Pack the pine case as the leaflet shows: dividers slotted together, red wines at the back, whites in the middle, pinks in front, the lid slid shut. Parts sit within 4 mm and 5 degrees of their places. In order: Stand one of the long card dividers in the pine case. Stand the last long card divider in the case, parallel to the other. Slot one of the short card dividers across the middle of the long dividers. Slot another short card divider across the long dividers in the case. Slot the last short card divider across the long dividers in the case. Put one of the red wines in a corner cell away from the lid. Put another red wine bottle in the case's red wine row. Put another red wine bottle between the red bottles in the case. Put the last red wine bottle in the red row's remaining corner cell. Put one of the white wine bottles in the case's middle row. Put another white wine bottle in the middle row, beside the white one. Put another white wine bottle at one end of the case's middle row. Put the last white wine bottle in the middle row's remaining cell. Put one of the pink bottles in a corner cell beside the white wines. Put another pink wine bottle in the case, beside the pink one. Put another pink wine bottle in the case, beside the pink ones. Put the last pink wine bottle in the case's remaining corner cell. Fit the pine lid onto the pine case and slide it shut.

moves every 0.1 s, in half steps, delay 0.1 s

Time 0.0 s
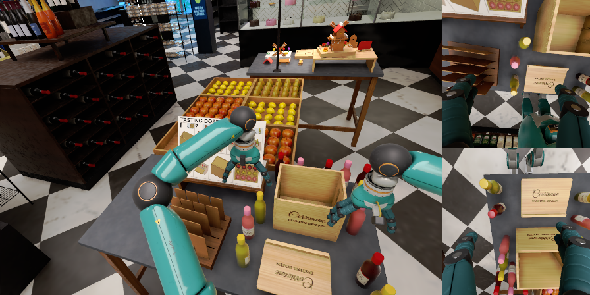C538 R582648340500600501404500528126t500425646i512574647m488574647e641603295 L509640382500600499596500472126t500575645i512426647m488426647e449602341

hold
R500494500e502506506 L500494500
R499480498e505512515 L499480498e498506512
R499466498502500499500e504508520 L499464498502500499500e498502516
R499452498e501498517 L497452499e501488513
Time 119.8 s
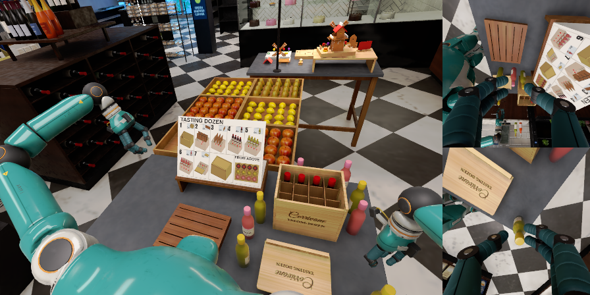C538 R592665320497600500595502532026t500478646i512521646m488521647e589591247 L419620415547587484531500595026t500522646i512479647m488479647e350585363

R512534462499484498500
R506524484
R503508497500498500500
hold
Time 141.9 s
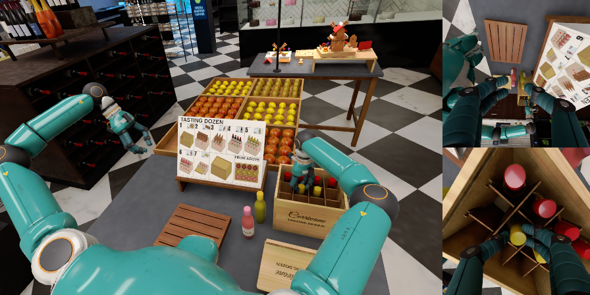C538 R562679404503600502589496546017t500484645i512517646m488518646e575614330 L419620415547587484531500595026t500522646i512479647m488479647e350585363

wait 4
R500500500t500512495i500489496m500489496
Rt500499500i500499500m500499500
Rt500499500i500501500m500501500
Rt500498500i500503500m500503500
hold
hold
R499484498
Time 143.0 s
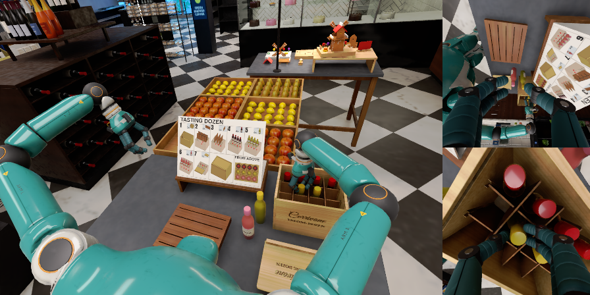C538 R562679404503600502589496546023t500481645i512520646m488521646e575614330 L419620415547587484531500595026t500522646i512479647m488479647e350585363

R499456498
R491434495500498500500
R477430488500494500500t500499500m500499500
R454446474498488501500t500498500
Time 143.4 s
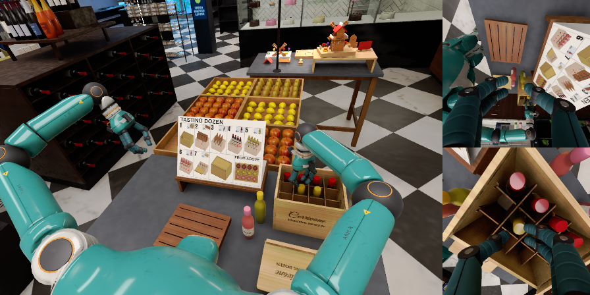C538 R560669403503600502588496547023t500480645i512520646m488521646e576610329 L419620415547587484531500595026t500522646i512479647m488479647e350585363

R426474456498480501500
R408494444499472503500i500501500e513484484
R399500439499470503500m500501500
R394500437497470503500t500499500
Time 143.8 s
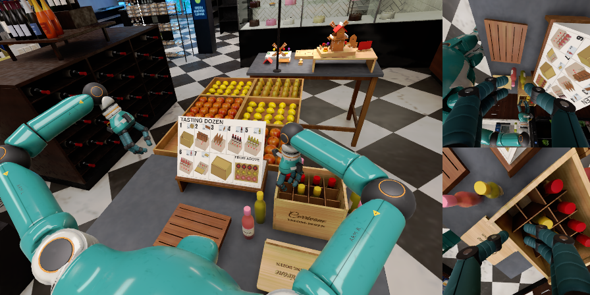C538 R544664393502600502579497561025t500479645i512521646m488520646e578605326 L419620415547587484531500595026t500522646i512479647m488479647e350585363

R394500437497470503500
R395502439496470502500
R398504440496470502500
R415514450497474503500
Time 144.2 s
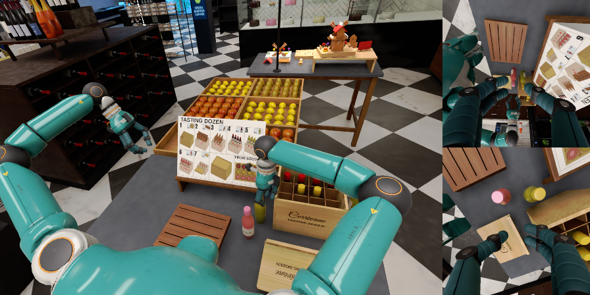C538 R521664378501600501563499578026t500478645i512521646m488521646e576604327 L419620415547587484531500595026t500522646i512479647m488479647e350585363

R444532467499484503500e486510517
R471534482498492501500
hold
R499504498
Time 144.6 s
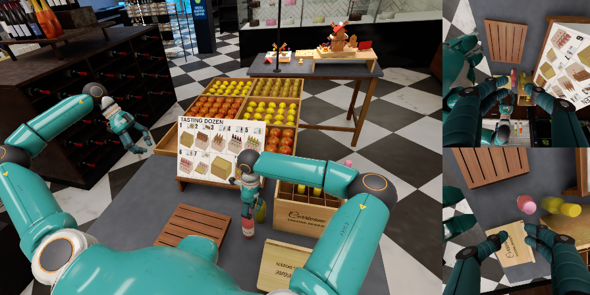C538 R510670372500600499554500584026t500478645i512521646m488521646e573606332 L419620415547587484531500595026t500522646i512479647m488479647e350585363

hold
hold
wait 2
R501500502
hold
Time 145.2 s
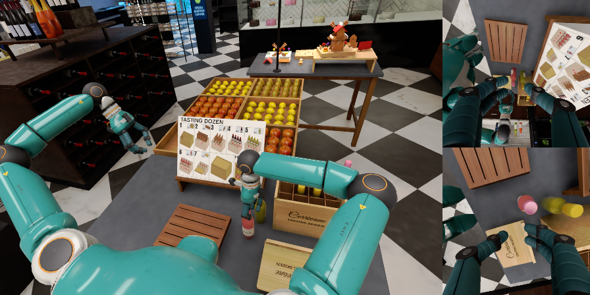C538 R510670372500600499554501584026t500478645i512521646m488521646e573606332 L419620415547587484531500595026t500522646i512479647m488479647e350585363

R500502500
hold
hold
B501500500
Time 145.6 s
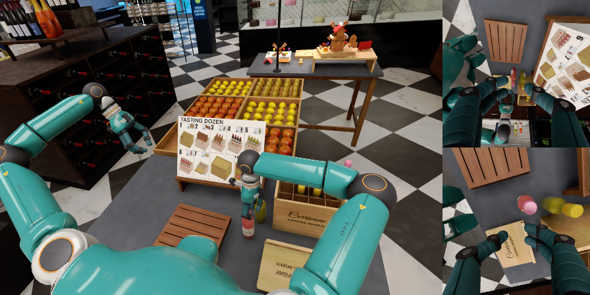C538 R510670372500600499554501584026t500478645i512521646m488521646e573607332 L419620415547587484531500595026t500522646i512479647m488479647e350585363

B509500500
B524499500
B539498500
B549498500
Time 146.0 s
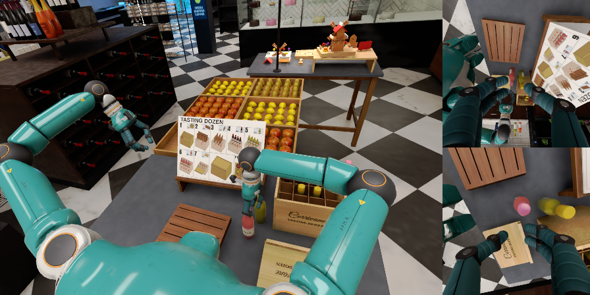C538 R513670380500600500554500584026t500478645i512521646m488521646e576606340 L422619422548587485531500595026t500522646i512479647m488479647e354585371

B553499500
B549499500
B538499500
B522499499
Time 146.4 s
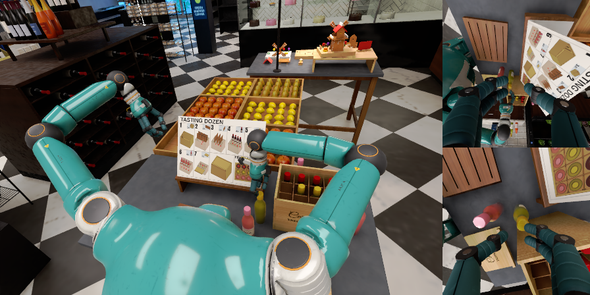C538 R520670399500600499554501584026t500478645i512521646m488521646e582607357 L429620442547587484531501595026t500522646i512479647m488479647e359585388

hold
hold
hold
hold
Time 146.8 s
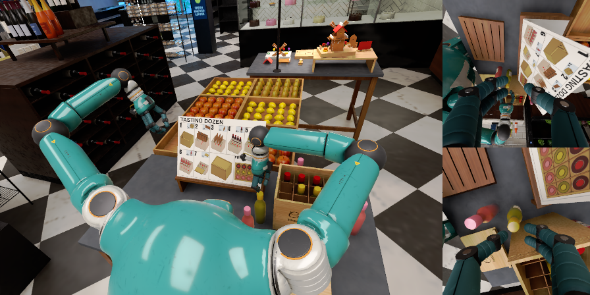C538 R521670401500600499554500584026t500478645i512521646m488521646e584607362 L430620444547587484531500595026t500522646i512479647m488479647e362585393

hold
hold
hold
hold
